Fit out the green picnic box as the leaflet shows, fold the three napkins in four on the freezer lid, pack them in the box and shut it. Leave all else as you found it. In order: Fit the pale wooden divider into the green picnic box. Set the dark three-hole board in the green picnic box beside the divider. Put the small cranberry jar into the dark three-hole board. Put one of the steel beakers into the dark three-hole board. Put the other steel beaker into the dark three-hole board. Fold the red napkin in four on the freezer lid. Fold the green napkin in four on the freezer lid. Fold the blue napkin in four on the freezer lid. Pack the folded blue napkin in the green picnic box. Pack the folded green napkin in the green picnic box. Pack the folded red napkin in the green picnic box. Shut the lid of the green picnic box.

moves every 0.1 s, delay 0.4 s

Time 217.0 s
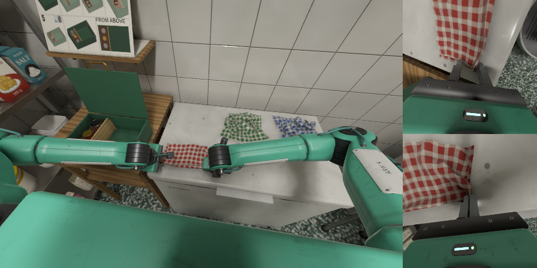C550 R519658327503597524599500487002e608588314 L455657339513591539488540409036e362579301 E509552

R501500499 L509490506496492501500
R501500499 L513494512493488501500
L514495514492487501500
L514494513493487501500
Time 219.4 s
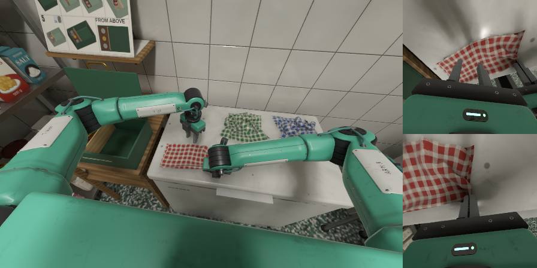C551 R519658326503597524599500487002e608588314 L490642359493599489576499435036e406582335 E509552

L528506495498485501500
L528506496498485501500
L528507496498486502500
L528507496498486502500
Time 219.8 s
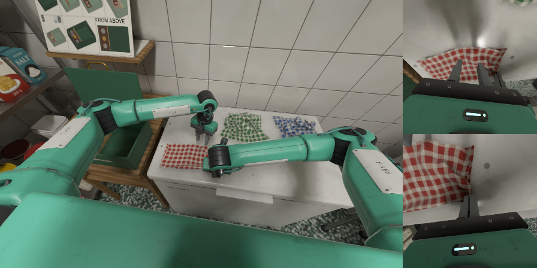C551 R519658326503597524599500487002e608588314 L503646358493598484588498453036e418586338 E509552

L528506496498486501500
L521504497498489500500
L510502498499495500500
hold
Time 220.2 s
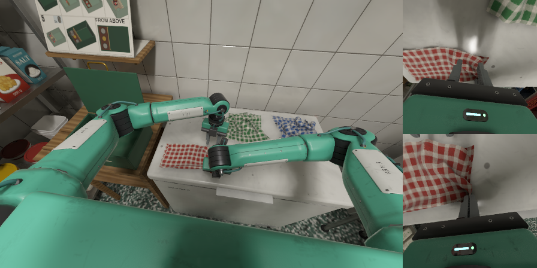C551 R519658326503597524599500487002e608588314 L515649357495598479597500474036e430590339 E509552

hold
L499498499
hold
hold
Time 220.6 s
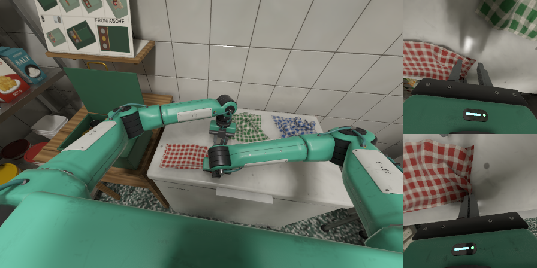C551 R519658326503597524599500487002e608588314 L523651356497597476599500487036e438592339 E509552

L498499499
hold
hold
L500499498
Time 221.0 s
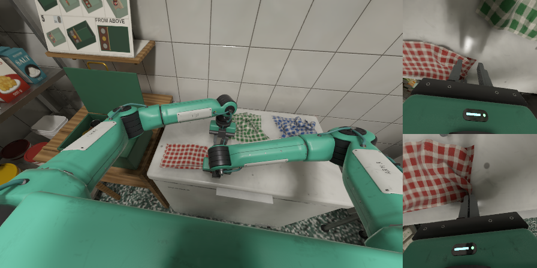C551 R519658326503597524599500487002e608588314 L523651356497597476599500487036e438592339 E509552

hold
R500499499501500500500 L500499498500501500500
R500499498503500500500 L500503493499507500500
R499499497505500499500e498498502 L500506486498513501500
